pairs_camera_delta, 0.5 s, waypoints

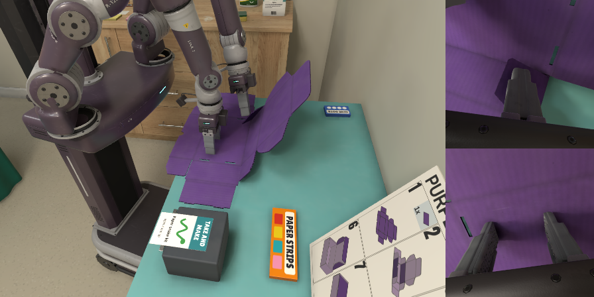R -29 -18 908, 4 75 66, 21 -65 73, 60. L 73 -117 955, 20 91 37, 26 -41 87, 0. Base. Camera 599, -4 -75 -66

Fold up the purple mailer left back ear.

R: position x=+0 y=+6 z=+5 rotation rx=-0.1 ry=-0.1 rz=+0.2 grip=+1 | L: position x=+12 y=+20 z=-5 rotation rx=+2.1 ry=-0.3 rz=-0.5 grip=+1 | base forward=+0 left=+0 turn_left=+0.0
